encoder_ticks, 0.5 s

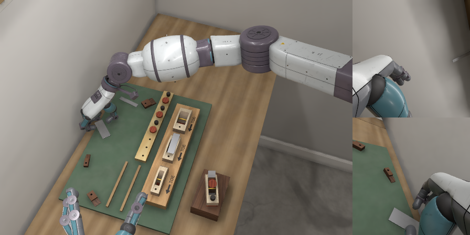R joints 84 29 -80 55 96 -47 -35, 900 -146 37, 0 0 -100, 62 78 0, 22, tips 24 29 133, 25 88 135, 9 54 93. L joints 18 30 11 131 68 -38 76, 610 221 428, 33 -93 17, -94 -34 1, 119, tips 22 14 152, 30 -130 154, 6 -130 154. Torso joints 535. Base. Camera 369 444 1130, 22 -54 -81, -92 -38 1
3001,2374,1134,2677,3135,1511,1652,22,24,29,133,25,88,135,9,54,93,2254,2387,2170,3534,2823,1612,2916,119,22,14,152,30,-130,154,6,-130,154,535,0,0,2048

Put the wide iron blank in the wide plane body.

3006,2373,1119,2674,3147,1521,1649,22,24,29,133,24,87,135,9,54,93,2255,2387,2170,3534,2823,1612,2916,119,22,14,152,30,-130,154,6,-130,154,534,0,0,2048
